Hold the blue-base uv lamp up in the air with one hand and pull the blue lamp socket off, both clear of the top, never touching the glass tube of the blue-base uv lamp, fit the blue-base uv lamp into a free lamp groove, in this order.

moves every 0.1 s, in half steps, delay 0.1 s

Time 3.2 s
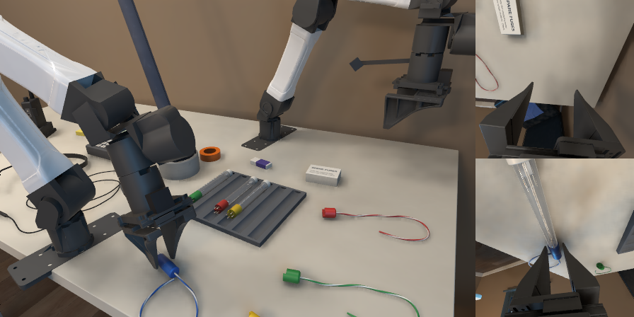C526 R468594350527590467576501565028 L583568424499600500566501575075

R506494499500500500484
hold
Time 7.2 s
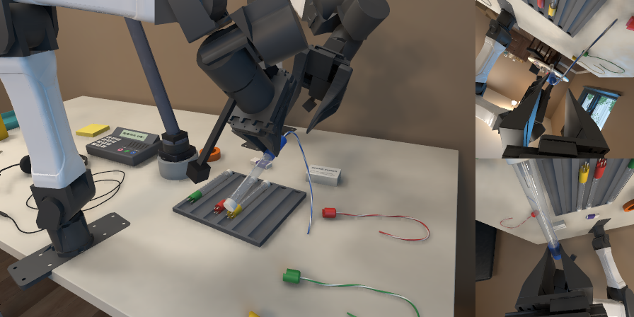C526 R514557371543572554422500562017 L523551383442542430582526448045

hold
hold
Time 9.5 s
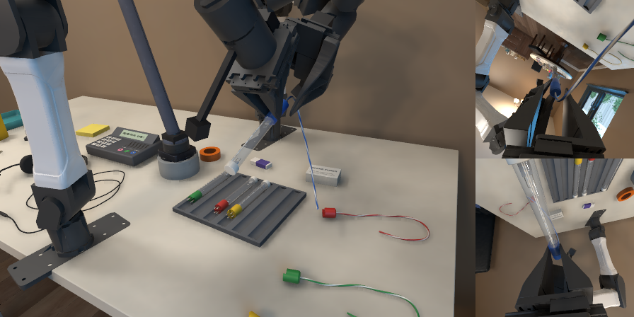C526 R514542371543572555421500562017 L516539373442541430581526448038

hold
hold
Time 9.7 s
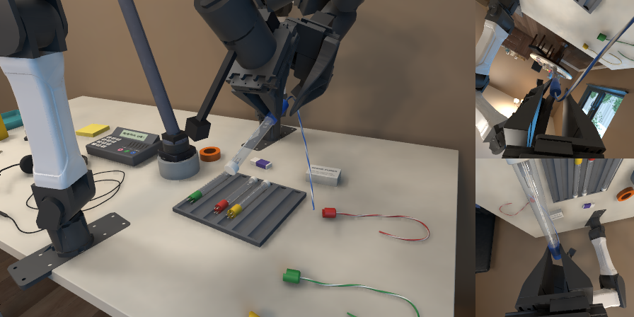C526 R514542371543572555421500562017 L516539373442541430581526448038

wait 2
L501496492498500498475
hold
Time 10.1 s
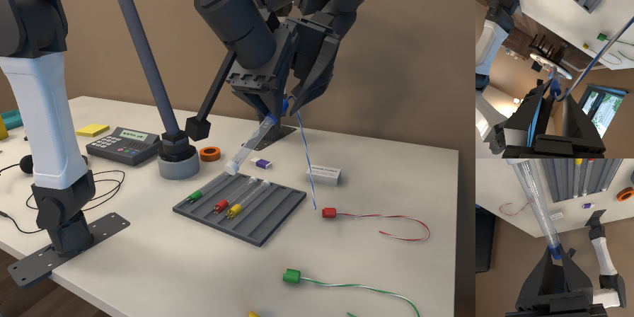C526 R514542371543572555421500562017 L516539373442541430581526448026

L499496492
hold
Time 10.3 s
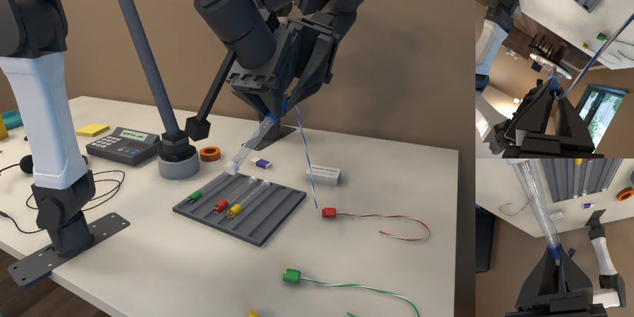C526 R514542371543572555421500562017 L516539373442541429581526448018

hold
hold
L499496492498500498490
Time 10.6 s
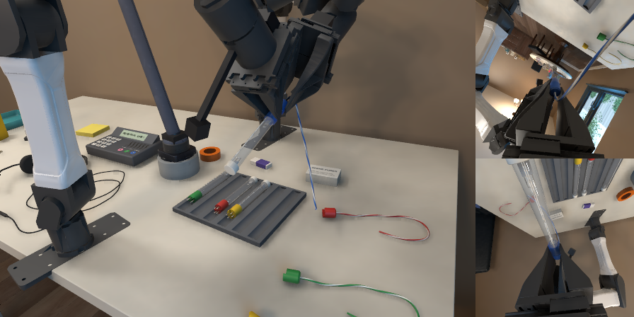C526 R514542371543572555421500562017 L516539373442541429581526448018

hold
R502496504500498500500
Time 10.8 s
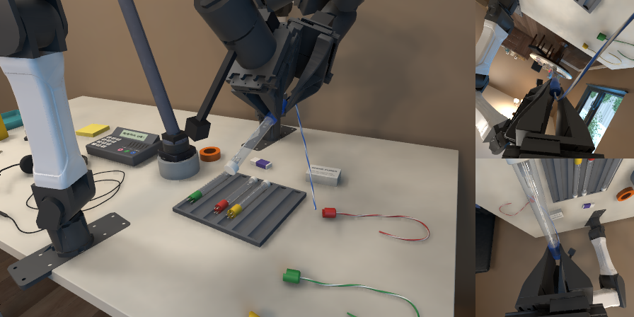C526 R514542371543572555421500562017 L516539373442541429581526448018

R487510490495504511500 L506494497500496498500
R466528470487510522500 L514492502500494498500
R448542456482514532500 L521490505502492498500
R433552446477516541500 L522488511502490498500
R424558437474520548500 L526486515502488500500
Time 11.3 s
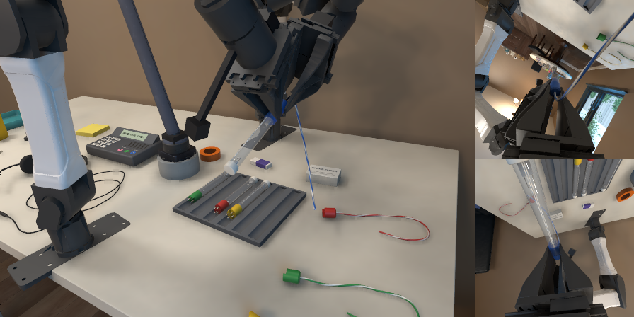C526 R513543370542573553422499562017 L516539373443541429582526449018

R415562430470522552500 L528486517
R408566423467522557500 L531484518504488498500
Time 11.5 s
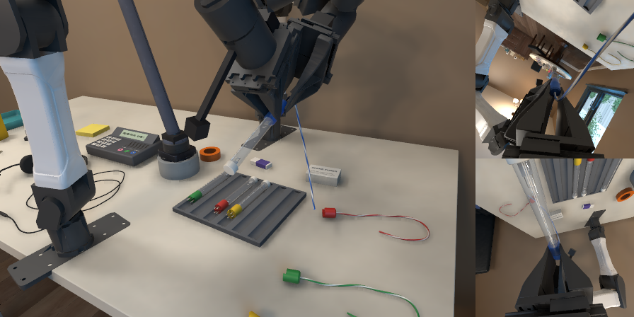C526 R513543370542574553422499563017 L516539373443541429582527449018

R399566418465522559500 L533482520505486495500
R393568415464524563500 L535480522
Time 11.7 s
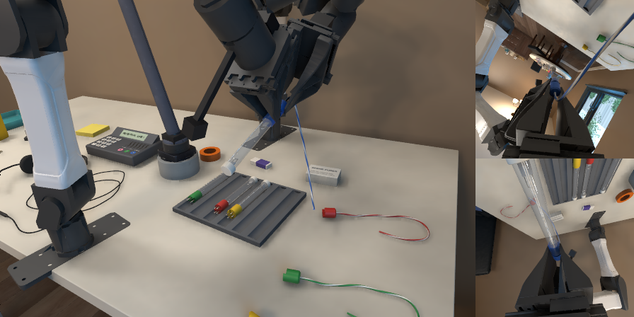C526 R509546367538580547425497566017 L517540374444543429583528451018

R407554433472518554500 L532474516498488498500
R446530468 L515480508494494499500
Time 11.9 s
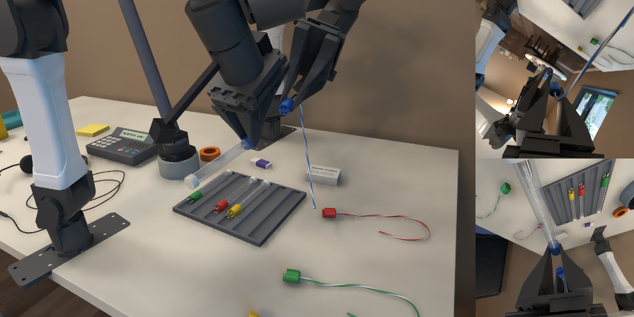C526 R501551360526589538430490571017 L521539376447544427585528455018

R472512485
hold
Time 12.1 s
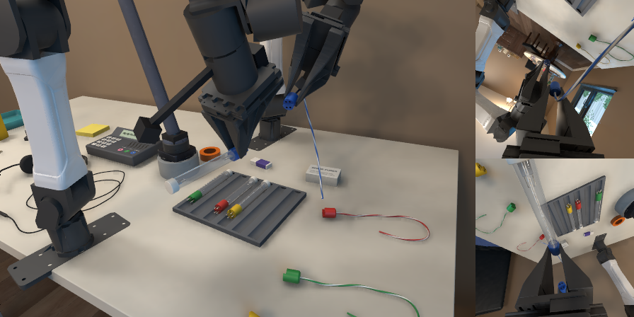C526 R499552359523591536431489572017 L521537376447543426585527455018

hold
hold
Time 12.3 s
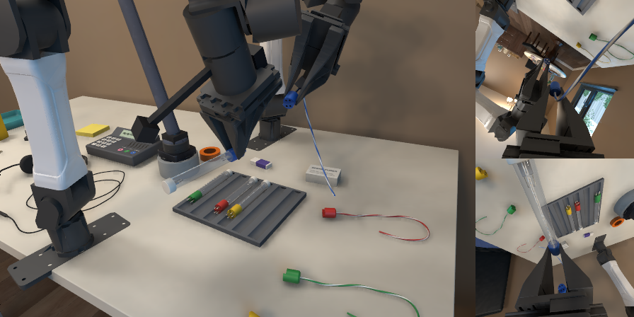C526 R499552359523591535431489572017 L521537376448543426585527455018

hold
hold
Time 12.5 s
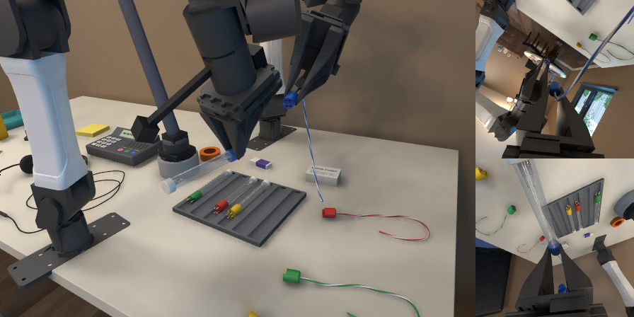C526 R498552359522591535431489572017 L521537376448543426585527455018

hold
hold
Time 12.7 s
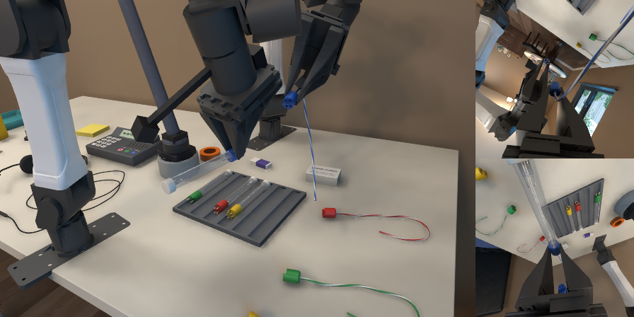C526 R498552359522591535431489572017 L521537376448543426585527455018

hold
hold
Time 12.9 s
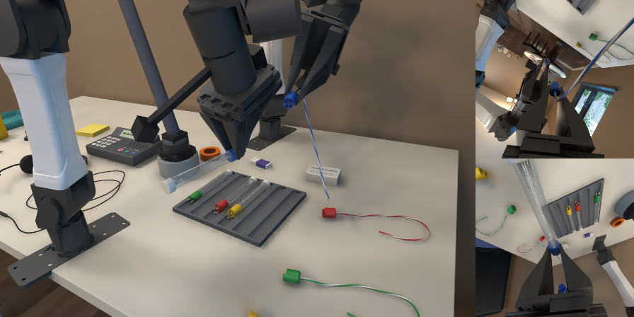C526 R498552359522591535431489572017 L521537376448543426585527455018

hold
hold
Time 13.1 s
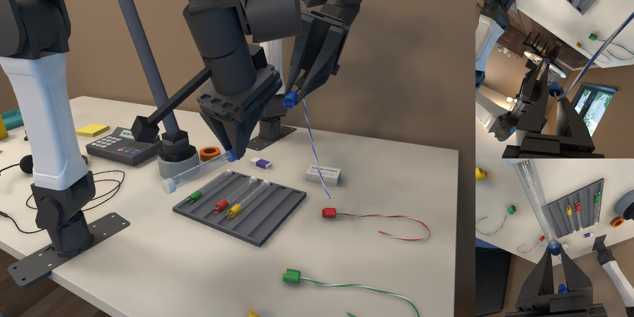C526 R498552359522591535431489572017 L521537376448543426585527455018

hold
hold
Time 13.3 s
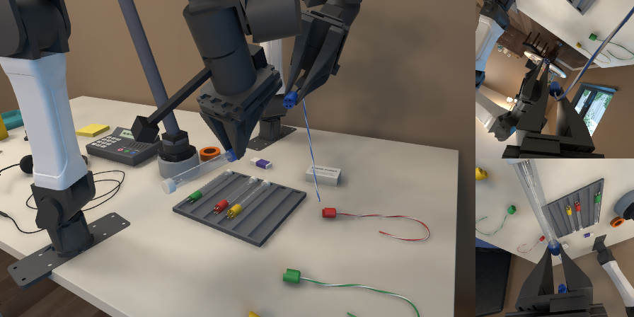C526 R498552359522591535431489572017 L521537376448543426585527455018

hold
hold
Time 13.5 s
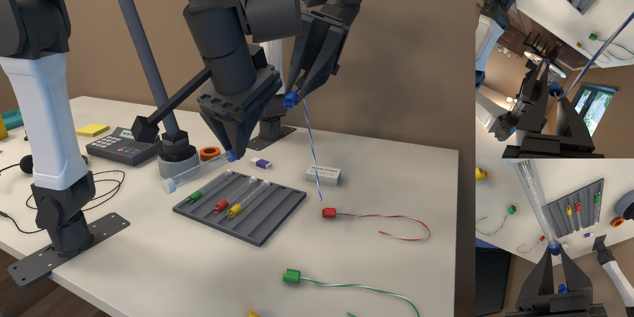C526 R498552359522591535431489572017 L521537376448543426585527455018

hold
hold
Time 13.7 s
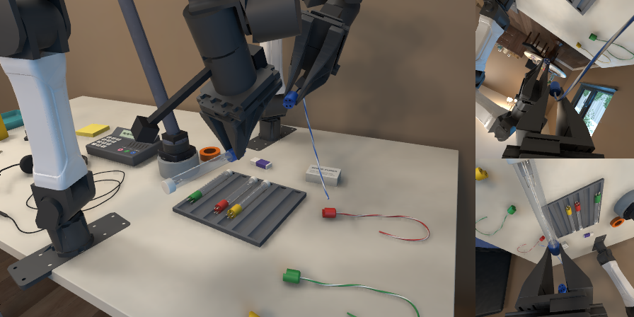C526 R498552359522591535431489572017 L521537376448543426585527455018

hold
hold
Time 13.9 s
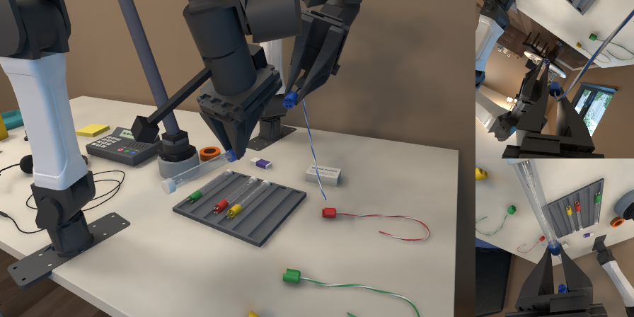C526 R498552359522591535431489572017 L521537376448543426585527455018

hold
hold
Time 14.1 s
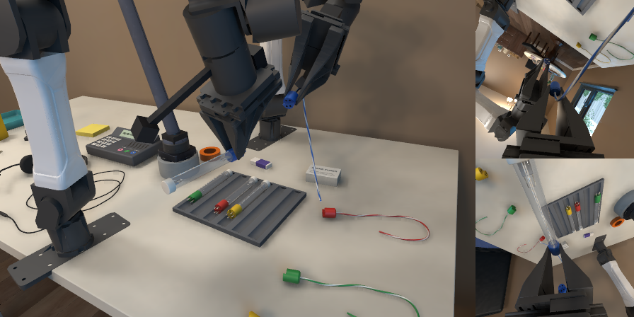C526 R498552359522591535431489572017 L521537376448543426585527455018

hold
hold
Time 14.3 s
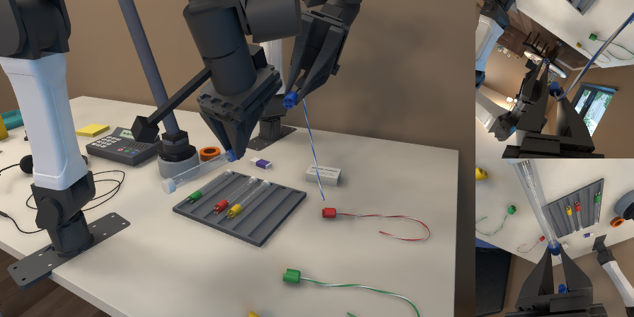C526 R498552359522591535431489572017 L521537376448543426585527455018

hold
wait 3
R493522527498498500500 L537510524505498493500
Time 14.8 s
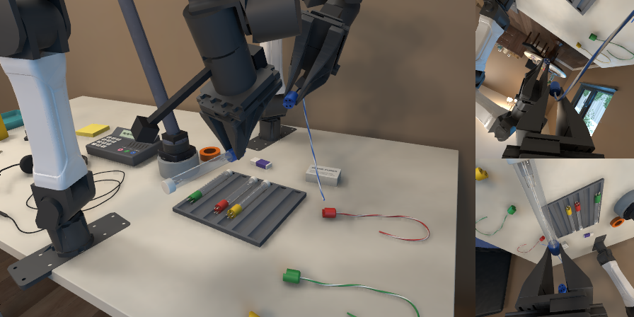C526 R498552359522591535431489572017 L521537376448543426585527455018

R493540559496494497500 L574524543510498485500
R491554586495490495500 L604532558515496478500
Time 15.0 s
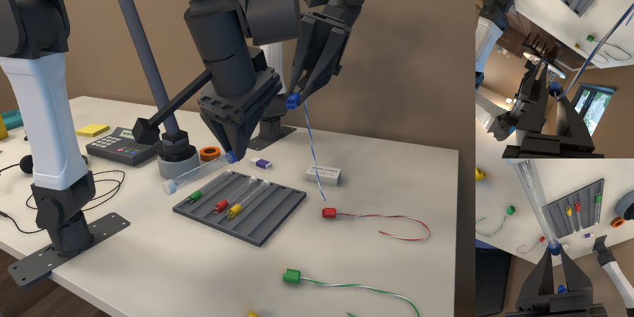C526 R498555362522591535431489571017 L526540379450547428587525457018

R490554594495490493500 L612530559515496474500
R489554592495492493500 L612532561515498474500
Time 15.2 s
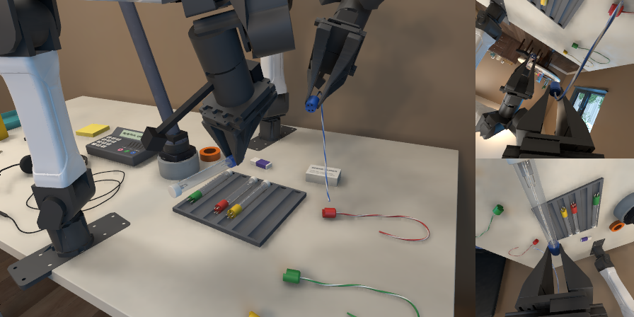C526 R498560371522591535428491569017 L536543385455554429589520459018

R489556590495492495500 L611538565517498476500
R489558592494492497500 L605552568519498477500
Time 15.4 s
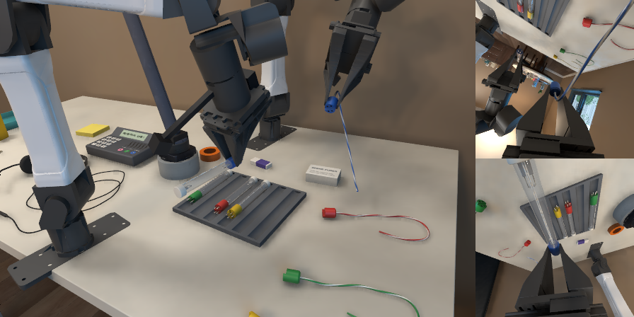C526 R497565379523591534426494567017 L545546390459561432590516460018

R489560590494492499500 L599564564519496477500
R489562590494492499500 L590578555515496478500
